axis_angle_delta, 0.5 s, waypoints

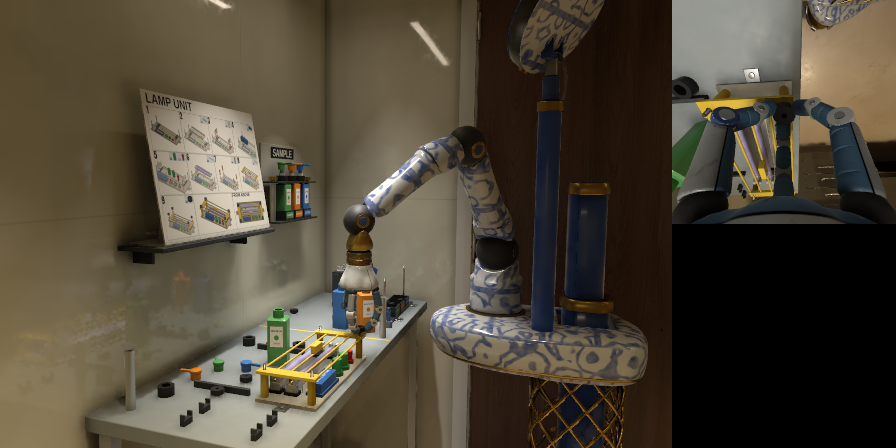R 346 347 84, -1 0 -100, -83 56 1, 20, tips 0 -18 146, 16 9 146, -16 8 146. Base. Camera -34 1514 430, 35 -93 -8, -94 -35 0

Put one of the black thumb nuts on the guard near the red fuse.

position: 0.0 0.0 -0.3; rotation: 0.00 -0.01 -1.00 47.3; gripper: 0.5; thumb: 0.0 1.3 -0.6; index: -1.7 -1.0 -1.0; middle: 1.6 -1.0 -0.9
